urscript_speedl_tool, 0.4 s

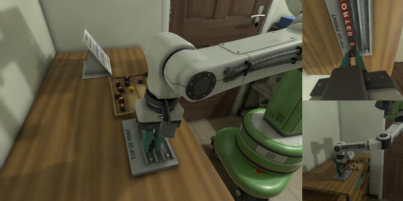R 2 342 287, -15 99 -4, 96 15 25, 19. Base. Camera 412, 0 59 81, 100 0 0

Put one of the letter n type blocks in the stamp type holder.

speedl(in_tool([0.001, 0.007, 0.047, 0.00, 0.00, 0.00]), a=5)
rq_move(220)
set_base([0.000, 0.000, 0.000])
